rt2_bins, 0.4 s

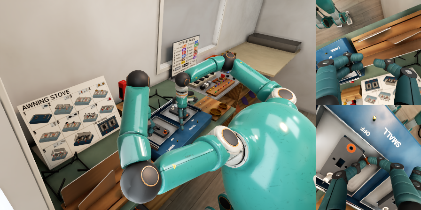R 445 29 83, -4 -7 -100, -82 57 -1, 52, tips 0 -14 146, 12 6 142, -12 104 128. L 331 391 224, 0 0 -100, 25 97 0, 20, tips 0 19 129, 12 -18 131, -12 -18 131. Base. Camera -137 725 752, 62 -56 -55, -64 -76 5

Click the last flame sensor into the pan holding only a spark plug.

0 128 128 128 128 128 128 153 128 127 128 128 133 129 128 128 128 128 128 128 128 128 128 214 128 128 128 128 128 128 128 128 128 128 128 128
